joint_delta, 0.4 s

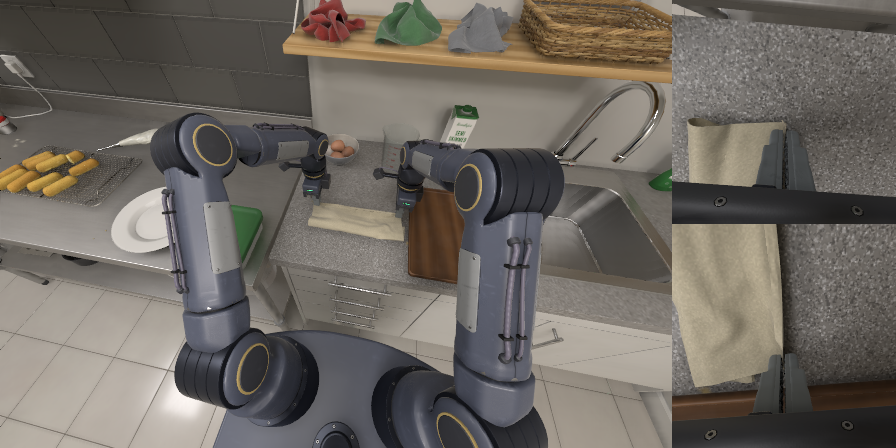R joints -28 54 -24 74 -1 60 103, 562 -86 30, -1 0 -100, 100 0 -1, 2. L joints 1 46 9 78 -30 61 -68, 562 182 29, 0 0 -100, 100 0 0, 2. Torso joints 540. Base. Head 11 54. Camera 46 15 635, 58 12 -81, 20 -98 0

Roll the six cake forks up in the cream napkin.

R506510501490501500498502 L501509499490499501498502 B500500500
